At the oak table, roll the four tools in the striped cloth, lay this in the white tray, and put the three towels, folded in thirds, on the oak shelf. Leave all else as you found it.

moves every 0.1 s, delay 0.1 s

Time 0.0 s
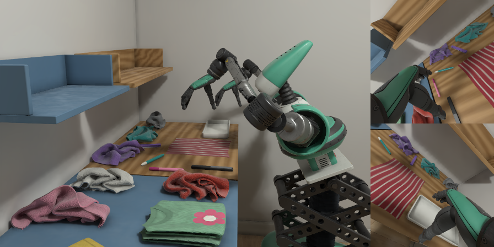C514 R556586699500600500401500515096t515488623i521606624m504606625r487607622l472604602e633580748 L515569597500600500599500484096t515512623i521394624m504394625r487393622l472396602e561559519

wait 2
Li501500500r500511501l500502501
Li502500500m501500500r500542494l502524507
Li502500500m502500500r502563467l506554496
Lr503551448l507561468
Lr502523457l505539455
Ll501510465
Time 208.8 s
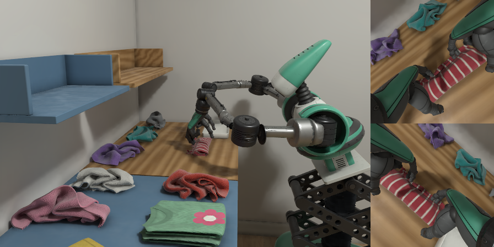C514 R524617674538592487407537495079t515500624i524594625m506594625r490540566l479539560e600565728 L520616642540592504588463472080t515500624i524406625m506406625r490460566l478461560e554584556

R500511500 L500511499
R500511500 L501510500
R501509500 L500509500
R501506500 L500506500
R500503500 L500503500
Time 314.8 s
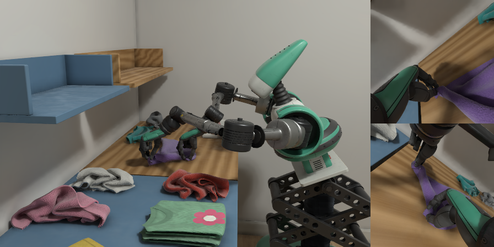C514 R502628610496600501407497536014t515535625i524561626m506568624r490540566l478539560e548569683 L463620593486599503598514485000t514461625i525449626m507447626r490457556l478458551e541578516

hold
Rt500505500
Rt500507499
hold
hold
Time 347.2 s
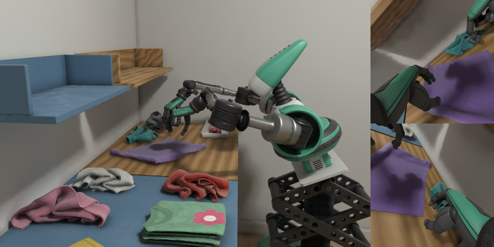C514 R483611693499600499411499454036t515521624i524572625m507572625r490540566l478539559e582580731 L491603631477597504595523477041t515481624i524425625m507425625r490460566l479461560e534565537

R501501500500480500500 L539505514498505494500
R501501501500481500500 L539505514499505494500
R501502501500481501500e491500495 L539505515499506494500e499497512
R502502501499480501500 L539505514498506493500e499494514
R502501501499481501500 L537504513498505494500
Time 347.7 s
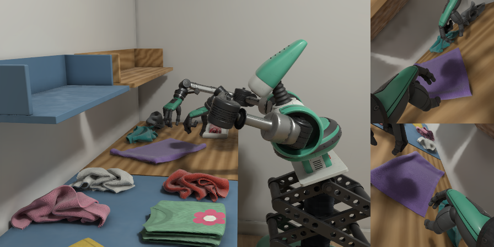C514 R484612693499600499436499423036t515521624i524572625m507572625r490540566l478539559e578582729 L514607639489599503593511466041t515481624i524425625m507425625r490460566l479461560e533564542

R501501500500484500500 L533504512499505495500
R501501500500489500500 L524504508499504496500
R500500500500493500500 L514502505
hold
L502500501500500499500
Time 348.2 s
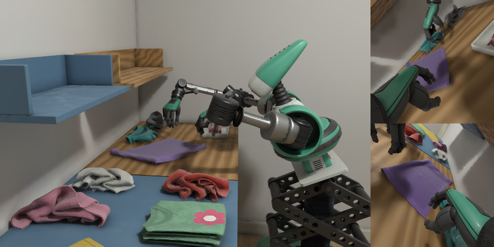C514 R484612694499600498454498411036t515521624i524572625m507572625r490540566l478539559e574583726 L527609643496600501591505460041t515481624i524425625m507425625r490460566l479461560e532563548

hold
hold
R499503497t500502500i500498500m500498500 L498503502500503500500t500498500i500502500m500502500
R497507495t500506499i500497499m500497499r500500499 L495508504500505500500t500496500
R493513491500501500500t500502500i500498500m500499500r499500500 L491514507500508500500t501485497i499507499m500507498r500500498l500500498
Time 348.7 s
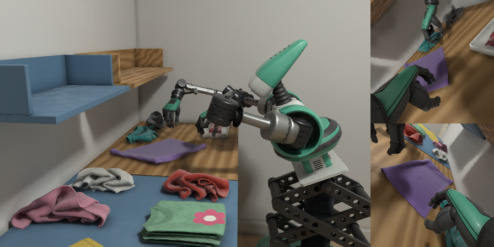C514 R484613693499600498454498411034t515522624i524571625m506571625r490540566l478539559e573583726 L527610644497600501590504457039t515480624i524426625m506426625r490460566l479461560e532564549

R491516489t501507499i500496500m500497499r500500499 L490517509500511500500t500497500i500501500m500501500r500499500l501500500
R491518488500502500500t500498501i500501501m500500501r500500501 L489519510500512500500t501488498i499507499m500506499r500500498l500500499
R492519489i500501500 L490520509500511500500t499507502i500498501m500498502r500500501l500500501e497512498
R494519493 L492521507500507500500t499507501m500498501e498509501
R497519496t500499500 L494522505500504500500
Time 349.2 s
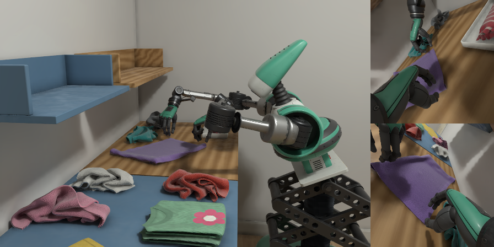C514 R480623688499600498453498412031t515524625i524570625m507570626r490540566l478539559e570586723 L521619649497600501581503442027t516473624i523431625m507430625r490460565l478461559e530570548

R499515499 L496518503
R501511500 L498514501
R500505500 L499507501
hold
hold
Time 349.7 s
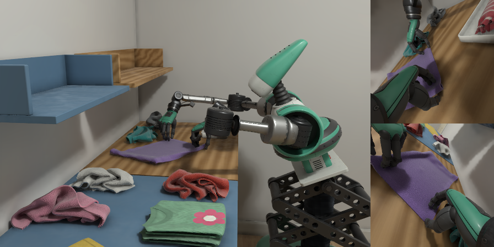C514 R479628687499600498452498412031t515524624i524570625m507570626r490540567l478539559e570589723 L520626650497600501580503440036t515479624i523428626m507428625r490460566l478461560e529574549

R500501500500501500500m500501500
Li501499500
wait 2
R500502500m500501499 L500501500
R500503500 L500503500
Rt500499500
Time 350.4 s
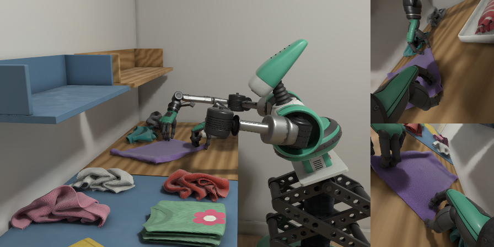C514 R479628687499600498452498412032t515523624i524570625m507570625r490540567l478539559e570589723 L520627650497600502580503440036t515479624i524428626m507428625r490460566l478461560e529574549

hold
Rm500500501
hold
hold
L500502500i499499499
L500503500
hold
Li500499501m499499501
Rt501500500i500501501 Li500500501
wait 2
Rt500502500i500496500m500497500 Lt500497500i501501500m500502500
R500503500t500504500i500493499m500495500 Lt500495500i501504500m501505500
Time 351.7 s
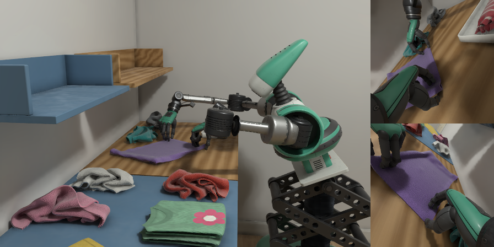C514 R479628687499600498452498412032t515523624i524570626m507570625r490540567l478539559e570589723 L520627650497600502580504440036t515479624i523428625m506428625r490460566l478461560e529575549

R500504500i500493499
Rt500505500i500493499m500495500 Lt500496500i500504500m500505500
Ri500495500m500495500 Lt500496500i500505500m500505500
Rt500505500i500495500m500495500 Lt500496500m500506500
Rt500505500i500495500m500495500 Lt500496500i500505500m500506500
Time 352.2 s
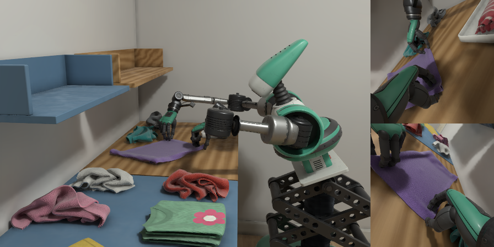C514 R479628687499600498452498412020t515527624i524562625m507563625r490540567l478539559e570589723 L520627650497600502580504440024t515472624i524432625m507433626r490460566l478461560e529575549

Rt500505500i500494500m500495500 Lt500496500i500505500m500506499
Rt500505500i499494500m500495500 Lt500496500i500505500m500501499
R500504501t500506500i499493500m500495500 Lt500495500i499506500
Rt500507500i499492499m500494500 Lt500495500i499507500
Rt500507500i500492499m500494500 Lt500494500i499502499
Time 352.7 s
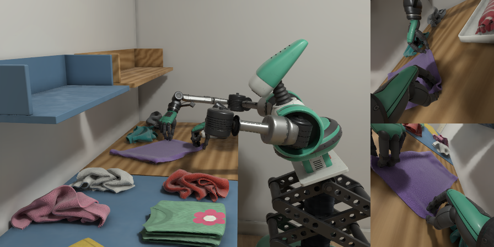C514 R479628687499600498452498412010t515532625i524556626m507557626r490540567l478539559e570589723 L520627650497600502580504440019t515469625i524435626m507434626r490460566l478461560e529575549

Rt500507499i500492498m500494499 Lt500493500
Rt500505499m499493499 Lt500493499
Ri499498499m499497499 Lt500492499
Rt501518494i497492497m499492496r500500498l501500499 Lt500492499
Rt502531487i495487494m498487492r500500497l501500497 Lt500492499i500502500
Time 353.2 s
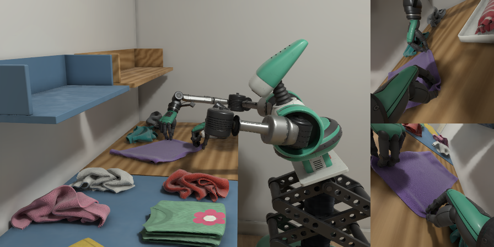C514 R479628687498600498452498412000t516535625i525549625m506551626r490540566l478539559e570589723 L520627650497600502580504440014t515463625i524435626m507434625r490460566l478461560e529575549

Rt504539480i493482491m498483489 Lt501490497i500505499m499504499
Rm497484490r500500497l501500497 Lt503478490i499512496m499511496r500500497l501499498
Rm496485491r500500497 Lt504467483i497518494m499517493
Rt504530484r500500497l500500498 Lt504467482i497520493m499517492r500500497l501500497
Ri494486493r500500497l500500498 Lm499515493r500500497l500500498
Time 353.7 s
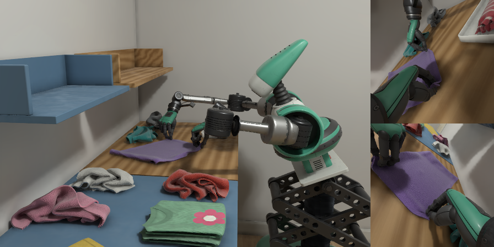C514 R479628687499600498452498412000t515544623i524546624m506545622r490540562l479539556e570589723 L520627650497600502580504440003t516455623i524436625m506436625r490460564l479460558e529575549

Rt504530484l500500498 Lr500500497l500500498
Rr500501497l500501498 Lr500500497l500500498
Rl500501498 Lr500500497l501499498
Rr500501498 Ll500499498
Rt504531483i493485492m498488493r500501498l500501499 Lr500499497l500499498
Rl500501499 Ll500500498
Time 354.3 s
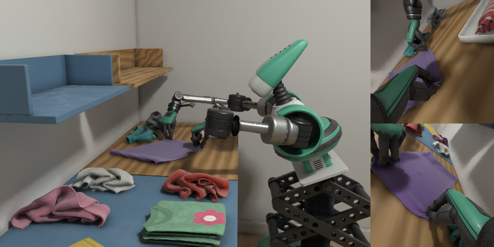C514 R479628687498600498452497412000t515545623i524546624m506545623r490541558l479540552e570589723 L520627650497600502580504440002t516454623i524436625m506437624r490460559l479460554e529575549

Rr500501499 Ll500499498
Rr499502499 Lr499499499
hold
Lr499498499
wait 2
R500502501 L500500499
R500499501 L500496500
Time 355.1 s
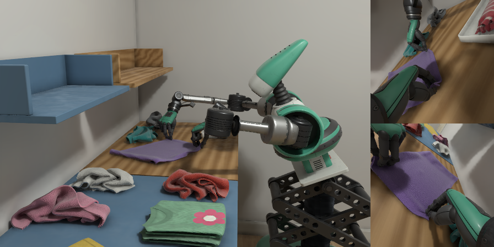C514 R479628687498600498452498412000t515545623i524546624m506545623r490543556l478542551e570589723 L520627650497600502580504440002t516454623i524436626m506437624r490457556l478458551e529575549

R500495501 L500489500
R501491500 L500483501
R501488500 L500481500
R501488500 L500482500e502489500
R500491500e498494499 L499485500
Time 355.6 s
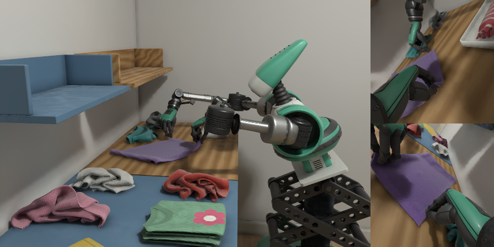C514 R479624687499600498452498413000t515545623i524546624m506545623r490543556l478542551e570588723 L520620650497600501580503440002t516454623i524437626m506437624r490457556l478458551e529572549

R500495499t500503499i499499499m500502501e500494500 L499490501
R500496500i499501500r500499503l501499502 L500494501
R501500500t500505499r500498505l501499504 L501499500
Rt502523489i495489495m499491495r500500501l500500501
Rt502517492i497491496m499494497r500501497l500501498
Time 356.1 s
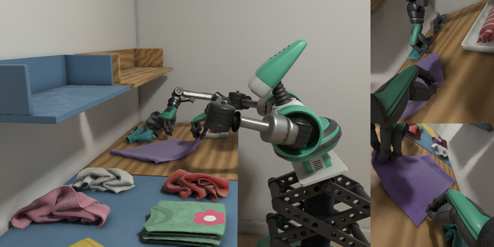C514 R479622687499600498452498412000t516545624i525550625m506548624r490541559l479540554e570586723 L519616650497600501580503440002t516454623i524437626m506437624r490457556l478458551e530570549

Rt501508496i498495498m499498499r500501497l500501498
Rt500500499i500498499m500502501r500501498l500501498
Rt500498500i500499500m500503502
Ri500499500r500500501l501499501
Rm500502501r500499503l501499502
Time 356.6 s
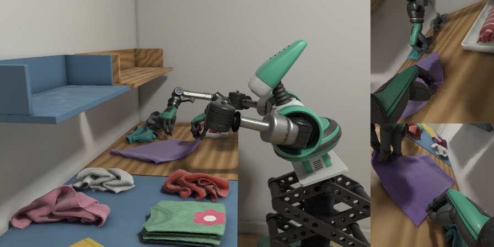C514 R479622687499600498452498412000t516545623i525551626m505548624r490543556l478542551e570586723 L519617650497600501580503440002t516454623i524437626m506437624r490457556l478458551e530570549

Rt499500499l501499503
Rr500499502
hold
Rt500497500i500502500m499505501r500499501l501499501
R502500499499501500500t499486502i501512502m500515503r500499503l501499502 L500500500
R504500498499502500500t499475502i501522502m499524503r500498504l500499504
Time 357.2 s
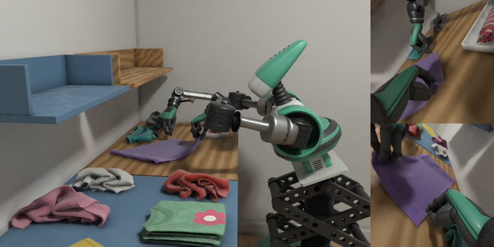C514 R479622687499600498452498412000t516544622i525551626m505549624r490541560l479540554e570586723 L519617650497600501580503440002t516454623i524437626m506437624r490457556l478458551e530570549

R505500498500503500500t500474501i500524500m501525501
R504499499500503501500t500483500i500519499r500499503l500499504
R504499498499503501500t500493500i499508498m501508499r500500502l500500502
R505500498499503500500i499502499m501502499
R505500498500504500500r500501501
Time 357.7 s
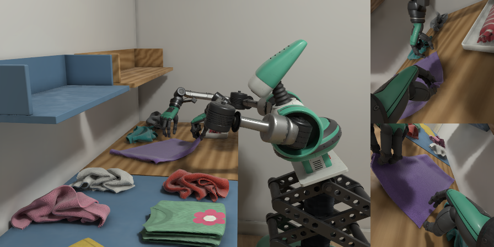C514 R481622686498600497448496415048t515515624i525579626m505578626r490539565l479539559e573586726 L519617650497600501580503440002t516454623i524437626m506437624r490457556l478458551e530570549

R504500498500503500500
R503500498500503500500t500501500i499499499m501499499
R502500499
Rm500499500
hold
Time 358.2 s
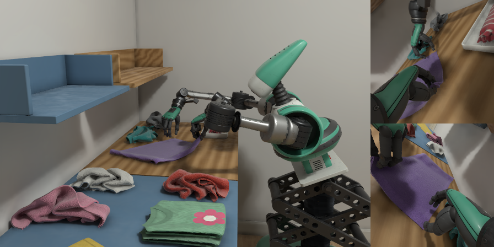C514 R483623685498600497443496418047t515516624i524577625m506577625r490540566l478539559e575586727 L519617650497600501580503440002t516454623i524437626m506437624r490457556l478458551e530570549

hold
R501503500
R501506499
R500511500
R500513500
R500512500
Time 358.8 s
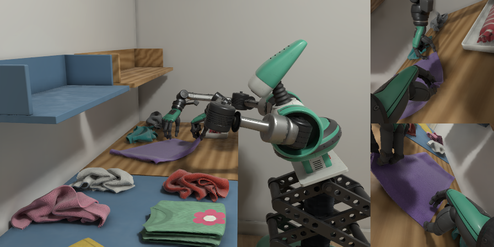C514 R483625685498600497443496418046t515516624i524577625m506577625r490540566l478539559e576587728 L519617650497600501580503440002t516454623i524437626m506437624r490457556l478458551e530570549

R500508500
R501504500
hold
hold
R500502500
L500500500
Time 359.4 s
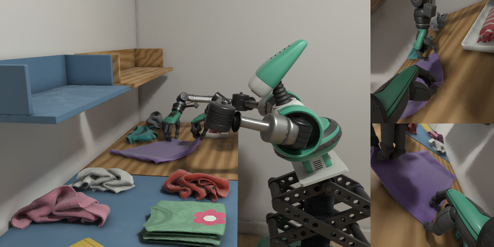C514 R483628685498600497443496418046t515516624i524577625m506577625r490540566l478539559e576589728 L519617650497600501580503440002t516454623i524437626m506437624r490457556l478458551e530570549

R500503500
R500504500
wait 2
Rt500504501i500496501m500495500
R500504500500500499500
Rt500505500i500496500m500495500
Rt500506500i500494500m500495500
Ri500494500m500495500
